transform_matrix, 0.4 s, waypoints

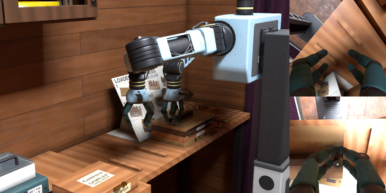R 316 67 108, 0 0 -100, 1 100 0, 0, tips 19 -7 130, 19 6 130, -19 18 131, -19 -18 131. L 336 285 145, 0 0 -100, 72 70 0, 45, tips 19 31 131, 19 -30 131, -19 -31 131, -19 31 131. Base. Camera -542 1417 617, 58 -78 -25, -80 -60 -1
right matrix: -1.000 0.012 0.000 0.316 0.012 1.000 0.000 0.067 0.000 0.000 -1.000 0.108; gripper: 0.000; thumb: 0.019 -0.007 0.130; index: 0.019 0.006 0.130; middle: -0.019 0.018 0.131; ring: -0.019 -0.018 0.131
left matrix: -0.698 0.716 -0.004 0.336 0.716 0.698 -0.002 0.285 0.001 -0.004 -1.000 0.145; gripper: 0.045; thumb: 0.019 0.031 0.131; index: 0.019 -0.030 0.131; middle: -0.019 -0.031 0.131; ring: -0.019 0.031 0.131
base: 0.000 0.000 0.000

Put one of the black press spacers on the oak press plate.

right matrix: -1.000 0.013 0.000 0.316 0.013 1.000 0.001 0.066 0.000 0.001 -1.000 0.095; thumb: 0.019 -0.005 0.129; index: 0.019 0.002 0.129; middle: -0.019 0.012 0.129; ring: -0.019 -0.012 0.129
left matrix: -0.698 0.716 -0.003 0.336 0.716 0.698 -0.001 0.285 0.002 -0.003 -1.000 0.145; thumb: 0.019 0.030 0.131; index: 0.019 -0.031 0.131
